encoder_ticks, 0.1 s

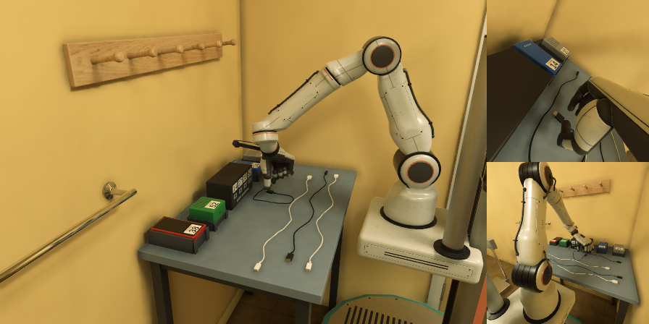R joints -14 17 115 -63 76 104, 544 -20 29, -1 -1 -100, 5 -100 1, 14, tips 24 42 154, 24 92 156, 9 62 104, -14 57 93, -30 55 84. Torso joints 417. Base. Camera 70 1157 620, 42 -83 -36, -89 -45 -2
1889,2240,3355,1335,2909,3231,14,24,42,154,24,92,156,9,62,104,-14,57,93,-30,55,84,417,0,0,2048

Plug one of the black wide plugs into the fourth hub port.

1891,2273,3349,1337,2892,3266,13,24,42,155,24,92,157,8,62,105,-14,57,94,-29,55,84,417,0,0,2048
